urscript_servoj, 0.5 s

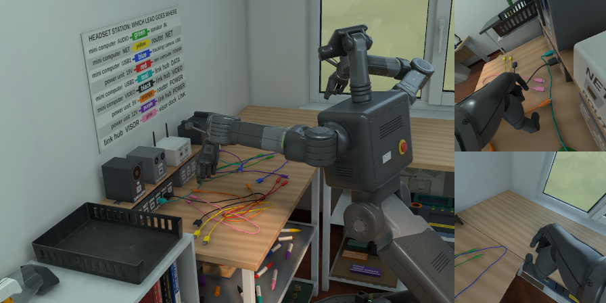R joints 135 81 -97 141 -108 102 -61, 398 -337 267, 35 21 -91, 52 -86 0, 6, tips 17 32 107, 18 62 108, 7 43 74, -10 40 66, -21 39 60. L joints 100 12 -109 58 -96 109 -12, 590 198 59, 14 9 -99, 53 -85 0, 37, tips 15 -11 113, 15 -83 115, 7 -43 74, -10 -40 66, -22 -39 59. Torso joints 190. Base. Camera -742 1426 907, 64 -66 -38, -73 -68 -6
servoj([2.3608, 1.4186, -1.6990, 2.4549, -1.8851, 1.7760, -1.0627]) # right
rq_move(239) # right
set_thumb([0.017, 0.032, 0.107]) # right
set_index([0.018, 0.062, 0.108]) # right
set_middle([0.007, 0.043, 0.074]) # right
set_ring([-0.010, 0.040, 0.066]) # right
set_little([-0.021, 0.039, 0.060]) # right
servoj([1.7483, 0.2139, -1.9030, 1.0082, -1.6714, 1.9025, -0.2041]) # left
rq_move(156) # left
set_thumb([0.015, -0.011, 0.113]) # left
set_index([0.015, -0.083, 0.115]) # left
set_middle([0.007, -0.043, 0.074]) # left
set_ring([-0.010, -0.040, 0.066]) # left
set_little([-0.022, -0.039, 0.059]) # left
set_torso([0.190])
set_base([0.000, 0.000, 0.0000])

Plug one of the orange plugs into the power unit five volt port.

rq_move(238) # right
set_thumb([0.018, 0.031, 0.106]) # right
servoj([1.7767, 0.2019, -1.9685, 1.0962, -1.6248, 1.8788, -0.0328]) # left
rq_move(218) # left
set_thumb([0.017, -0.028, 0.107]) # left
set_index([0.017, -0.066, 0.107]) # left
set_little([-0.021, -0.039, 0.059]) # left
set_base([0.000, 0.000, -0.0001])
